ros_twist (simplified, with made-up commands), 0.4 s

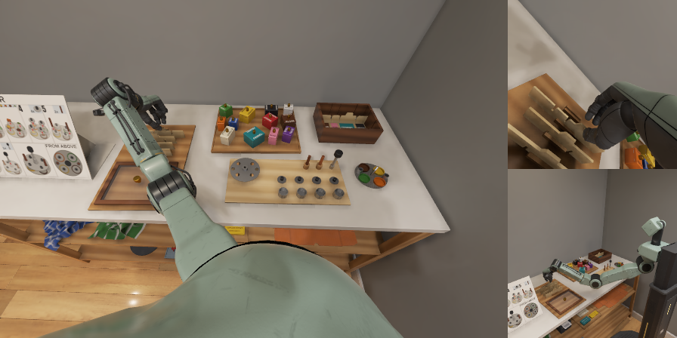R 658 530 86, 10 -15 -98, 97 25 6, 16, tips 19 39 148, 31 73 150, 8 74 150, -13 48 79. Base. Head 11 53. Camera 103 15 623, 59 12 -80, 20 -98 0

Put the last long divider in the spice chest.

twist: {linear: {x: -0.005, y: 0.003, z: -0.035}, angular: {x: 0.00, y: 0.00, z: 0.02}}
gripper: {position: 0.006}
thumb: {thumb_x: 0.000, thumb_y: 0.012, thumb_z: 0.000}
index: {index_x: 0.000, index_y: -0.013, index_z: 0.000}
middle: {middle_x: 0.000, middle_y: -0.012, middle_z: 0.000}
ring: {ring_x: 0.000, ring_y: 0.000, ring_z: 0.000}
cmd_vel: {linear: {x: 0.000, y: 0.000}, angular: {z: 0.000}}
head: {pan: 0.00, tilt: 0.00}
